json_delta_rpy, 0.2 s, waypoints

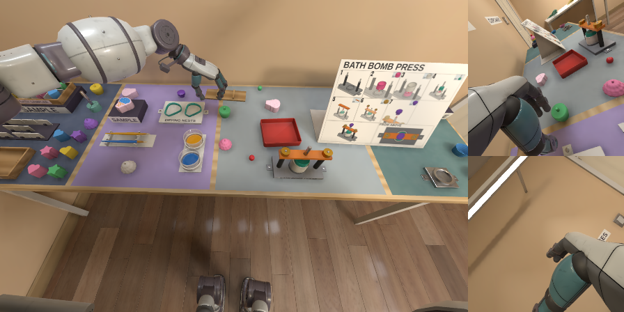R 528 -435 655, 63 78 5, 76 -62 20, 119, tips 21 -14 152, 30 130 154, 6 130 155. L 779 150 99, 2 -4 -100, -19 98 -5, 51, tips 22 -22 154, 34 -94 155, 9 -94 155. Base. Head 4 59. Camera 191 5 592, 52 4 -85, 8 -100 0

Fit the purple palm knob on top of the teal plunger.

{"right": {"position": {"x": 0.3, "y": 0.0, "z": -0.4}, "rotation": {"roll": 0.0, "pitch": 0.2, "yaw": 0.0}, "thumb": {"thumb_x": -0.1, "thumb_y": 0.0, "thumb_z": 0.0}}, "left": {"position": {"x": 28.3, "y": 48.5, "z": -4.0}, "rotation": {"roll": 0.5, "pitch": 0.0, "yaw": 3.0}, "grip": 0.44, "thumb": {"thumb_x": 0.1, "thumb_y": 0.3, "thumb_z": 0.0}, "index": {"index_x": 0.0, "index_y": -0.4, "index_z": 0.5}, "middle": {"middle_x": 0.1, "middle_y": -0.2, "middle_z": 0.0}}, "base": {"forward": -0.2, "left": 0.0, "turn_left": 0.0}}
